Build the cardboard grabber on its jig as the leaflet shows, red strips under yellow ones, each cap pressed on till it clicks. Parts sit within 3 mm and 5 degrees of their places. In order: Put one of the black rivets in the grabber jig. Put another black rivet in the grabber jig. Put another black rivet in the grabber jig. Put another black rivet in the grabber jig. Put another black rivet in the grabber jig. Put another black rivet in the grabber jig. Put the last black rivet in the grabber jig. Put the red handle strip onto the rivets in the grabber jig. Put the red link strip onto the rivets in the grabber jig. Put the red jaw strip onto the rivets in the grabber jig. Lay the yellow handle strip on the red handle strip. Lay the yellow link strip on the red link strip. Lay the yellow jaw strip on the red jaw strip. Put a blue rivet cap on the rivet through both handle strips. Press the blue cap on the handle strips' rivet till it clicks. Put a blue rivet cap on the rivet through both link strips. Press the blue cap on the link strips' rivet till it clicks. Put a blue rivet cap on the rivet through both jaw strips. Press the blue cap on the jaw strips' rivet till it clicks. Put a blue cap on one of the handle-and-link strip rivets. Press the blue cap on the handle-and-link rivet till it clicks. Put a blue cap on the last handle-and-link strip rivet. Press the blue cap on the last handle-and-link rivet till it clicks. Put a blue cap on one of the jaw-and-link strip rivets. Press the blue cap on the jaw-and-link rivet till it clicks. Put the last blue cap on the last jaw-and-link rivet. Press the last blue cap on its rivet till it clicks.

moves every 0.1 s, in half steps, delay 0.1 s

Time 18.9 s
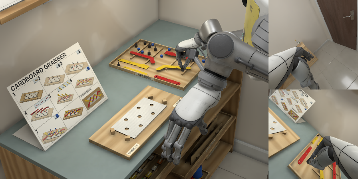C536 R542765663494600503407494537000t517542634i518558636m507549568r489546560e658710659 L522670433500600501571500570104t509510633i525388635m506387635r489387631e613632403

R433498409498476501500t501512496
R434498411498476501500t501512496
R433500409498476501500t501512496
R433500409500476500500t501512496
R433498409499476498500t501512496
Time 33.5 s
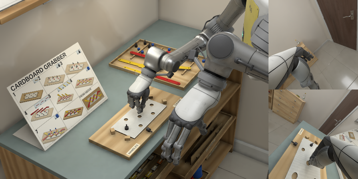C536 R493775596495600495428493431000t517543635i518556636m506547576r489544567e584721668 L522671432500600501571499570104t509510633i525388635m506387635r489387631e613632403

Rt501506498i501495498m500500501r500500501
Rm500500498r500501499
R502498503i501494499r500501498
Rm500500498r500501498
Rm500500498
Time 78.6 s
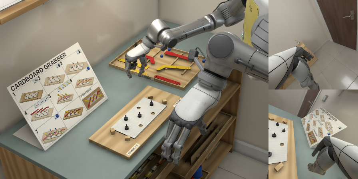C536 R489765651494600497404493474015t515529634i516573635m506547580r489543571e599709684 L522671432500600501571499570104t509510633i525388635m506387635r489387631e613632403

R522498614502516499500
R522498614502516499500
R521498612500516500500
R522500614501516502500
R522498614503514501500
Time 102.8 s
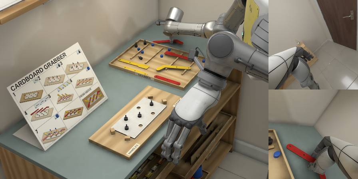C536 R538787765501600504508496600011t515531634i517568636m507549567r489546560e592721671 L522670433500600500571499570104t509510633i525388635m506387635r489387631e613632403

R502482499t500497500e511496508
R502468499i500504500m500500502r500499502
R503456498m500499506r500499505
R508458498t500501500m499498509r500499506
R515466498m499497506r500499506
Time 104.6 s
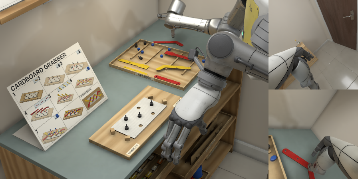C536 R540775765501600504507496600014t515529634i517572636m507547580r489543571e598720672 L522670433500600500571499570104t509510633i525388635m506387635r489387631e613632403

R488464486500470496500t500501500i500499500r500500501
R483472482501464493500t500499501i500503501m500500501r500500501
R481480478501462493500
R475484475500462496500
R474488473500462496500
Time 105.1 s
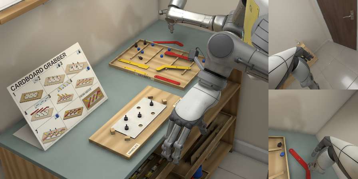C536 R536767761504600505482495598012t515530634i517571636m507547580r489543572e604719674 L522670433500600500571500570104t509510633i525388635m506387635r489387631e613632403

R474490473502464495500
R476494472503464496500
R476496472503462496500
R474498473503462496500
R475498475503464496500
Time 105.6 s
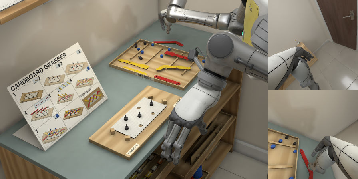C536 R529765754506599509451495587012t515530635i517571636m507547580r489543572e610717676 L522670433500600500571499570104t509510633i525388635m506387635r489387631e613632403

R476500472503464496500
R476498472503462496500
R476498472503462496500
R476498472503462498500
R476498472503464498500e513474523
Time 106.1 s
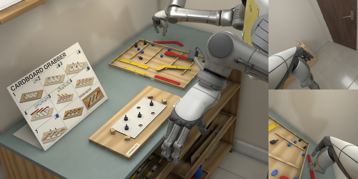C536 R522765748507599514425496566012t515530635i517571636m507547580r489543572e613713679 L522670433500600500571499570104t509510633i525388635m506387635r489387631e613632403

R476500472503464498500e509472525
R474498473503462498500e505474522
R476498472504462500500e503474521
R476498472504464500500e503472521
R477498474504464500500e499470523
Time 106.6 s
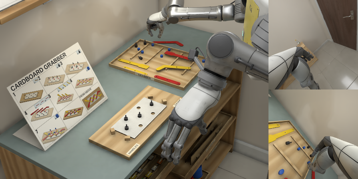C536 R515765741503598520407495537012t515530635i517571636m507547580r489543572e615707685 L522670433500600500571499570104t509510633i525388635m506387635r489387631e613632403

R477498474504462500500e496470525
R476498472504462500500
R476498472503462501500
R476498472503462501500
R477498474504462500500
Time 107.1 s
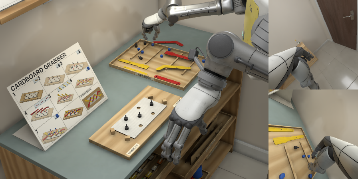C536 R508765734496597525400495505012t515530635i517571636m507547580r489543572e614699691 L522670433500600500571499570104t509510633i525388635m506387635r489387631e613632403

R476500472505464502500
R478502473504464503500
R479506475504462503500
R478508478504462503500
R480514477504464503500
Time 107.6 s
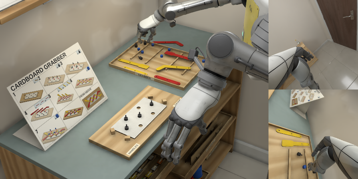C536 R501766728487595527404495471012t515530635i517571636m507547580r489543572e609689697 L522670433500600500571500570104t509510633i525388635m506387635r489387631e613632403

R481520478504464503500
R487526484504462503500
R490528487504464503500
R494530490501476502500
R496530493
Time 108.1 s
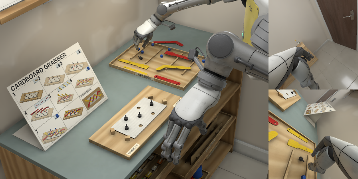C536 R496771724477594525417494445012t515530635i517571636m507547580r489543572e600689698 L522670433500600500571500570104t509510633i525388635m506387635r489387631e613632403

R500518496500498500500
R501506497
R502498499
hold
hold
hold
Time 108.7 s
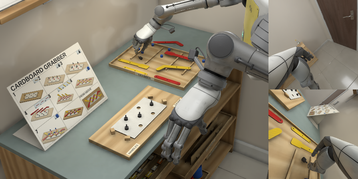C536 R495777722475594524421494439012t515530635i517571636m507547580r489543572e597692696 L522670433500600500571500570104t509510633i525388635m506387635r489387631e613632403

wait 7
R503508494498498501500
R506518490499494503500
R507524492
R503522498
R502520499
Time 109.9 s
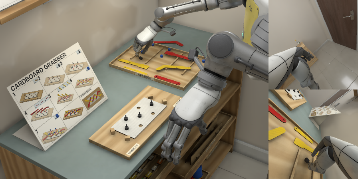C536 R496781721473594523423493437012t515530635i517571636m507547580r489543572e597695694 L522670433500600500571499570104t509510633i525388635m506387635r489387631e613632403

R502518499
R502514499
R502508499
R502504499
hold
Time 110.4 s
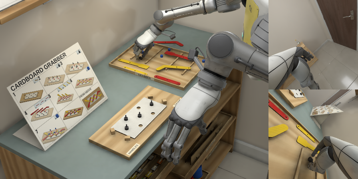C536 R495785721473594523423493437012t515530635i517571636m507547580r489543572e595698692 L522670433500600500571499570104t509510633i525388635m506387635r489387631e613632403

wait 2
Rt501505500i500496500
Rt501506500i500495500
Rt501506500i500494500
Rt501505500i500494500
Rt501505500i501494500
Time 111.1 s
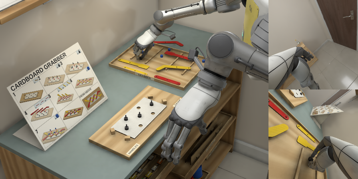C536 R495785721473594523423493437005t516536635i517567636m507547580r489543572e595698692 L522670433500600500571499570104t509510633i525388635m506387635r489387631e613632403

Rt500502499i500497499
Rt500507497i501493497m500500499r500500498
Rt501512495i502488495m500500496r500500497
Rt501515495i502486495r500500497
Rt501515495r500500497
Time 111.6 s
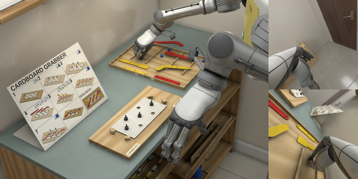C536 R495785721473594523423493437002t516537634i517564635m507547579r489543570e595698692 L522670433500600500571499570104t509510633i525388635m506387635r489387631e613632403

Rt501514496m500500497r500500497
Rt501514496m500500497r500500497
Rt501514496m500500497r500500497
Rt501514495m500500497r500501497
Rt501514495m500500497r500501497
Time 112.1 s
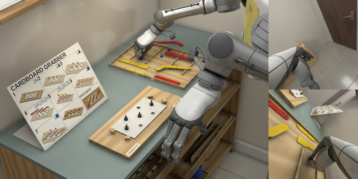C536 R495785721473594523423493437001t516538634i517564635m507547574r489543566e595698692 L522670433500600500571500570104t509510633i525388635m506387635r489387631e613632403

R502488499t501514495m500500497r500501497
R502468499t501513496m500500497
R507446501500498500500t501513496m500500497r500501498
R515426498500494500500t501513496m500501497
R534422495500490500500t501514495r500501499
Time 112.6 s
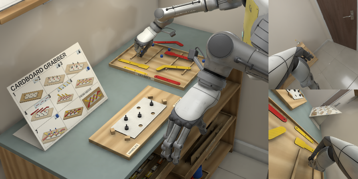C536 R496779721473594523423494436001t516538634i517564635m507548570r489545562e598694694 L522670433500600500571499570104t509510633i525388635m506387635r489387631e613632403

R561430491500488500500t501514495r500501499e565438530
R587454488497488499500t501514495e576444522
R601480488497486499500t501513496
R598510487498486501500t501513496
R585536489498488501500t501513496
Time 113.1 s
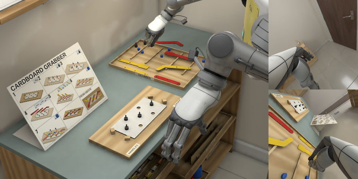C536 R512765719471594520430494429002t517538634i517564635m507549568r489546560e615681700 L522670433500600500571499570104t509510633i525388635m506387635r489387631e613632403

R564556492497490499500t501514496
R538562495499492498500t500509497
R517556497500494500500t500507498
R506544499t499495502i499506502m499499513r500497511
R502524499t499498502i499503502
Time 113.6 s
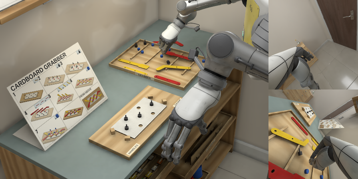C536 R526778717469594517436493423000t518545632i518557633m507548568r489546560e622689696 L522670433500600500571499570104t509510633i525388635m506387635r489387631e613632403

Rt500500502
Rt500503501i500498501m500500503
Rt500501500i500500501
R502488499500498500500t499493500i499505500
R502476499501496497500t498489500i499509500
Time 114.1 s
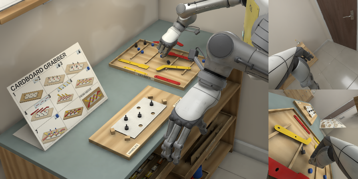C536 R526781717469594517436493423000t517544635i517560636m507547580r489543571e621691694 L522670433500600500571500570104t509510633i525388635m506387635r489387631e613632403

R502474499501488490500t498487500i499511500
R502482499502480483500t498490500i499509500
R499488498503474480500
R498488501503474480500
R500490500504474479500
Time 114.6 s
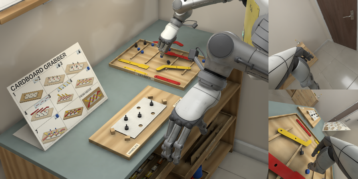C536 R526777717476596515446500416013t515529635i516571636m507547580r489543571e616686698 L522670433500600500571500570104t509510633i525388635m506387635r489387631e613632403

R502490499506474478500i500501500
R503490496507474480500
R503490496507474480500
R503492496509474479500
R501492497510474481500
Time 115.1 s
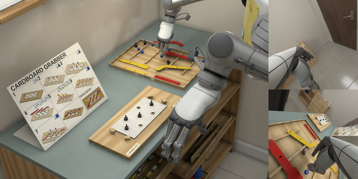C536 R526775716490598516469512406015t515528635i516572635m507547580r489543571e605683700 L522670433500600500571500570104t509510633i525388635m506387635r489387631e613632403

R503492496513474482500
R504492495513474482500
R510496490509482488500
R516502484503490494500
R519504485
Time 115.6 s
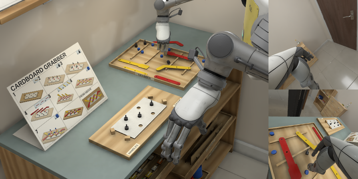C536 R527774715501597524492524403015t515528635i516572635m507547580r489543571e598681701 L522670433500600500571500570104t509510633i525388635m506387635r489387631e613632403

R510502494500500500500
hold
hold
hold
hold
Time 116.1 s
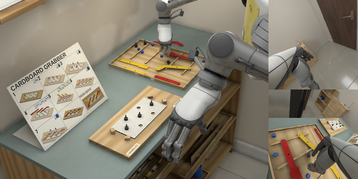C536 R529775714502597525494525403015t515528635i516572635m507547580r489543571e599681701 L522670433500600500571500570104t509510633i525388635m506387635r489387631e613632403

hold
hold
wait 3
R505508497
R510518494
R510522494
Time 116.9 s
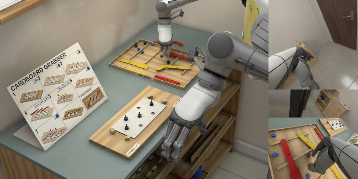C536 R530776714502597525494525403015t515528635i516572635m507547580r489543571e599681701 L522670433500600500571499570104t509510633i525388635m506387635r489387631e613632403

R505518497
R502514499
R500510500
hold
R502502499
